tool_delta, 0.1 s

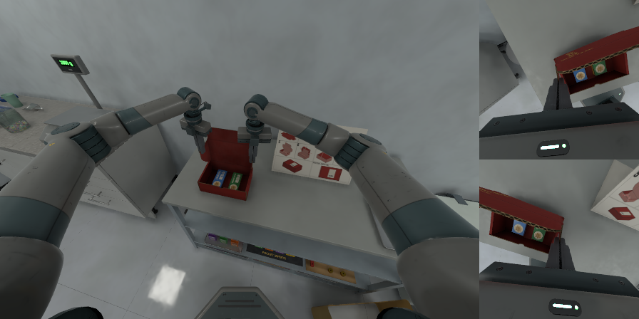R 58 521 515, 0 100 2, 100 0 -3, 2. L -183 520 577, 1 100 2, 89 0 -46, 2. Base. Head 0 45. Camera 717, 0 71 70, 100 0 0

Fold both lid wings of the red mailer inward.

R500475501509498563498 L499526500491498437498 B500500500 E501500
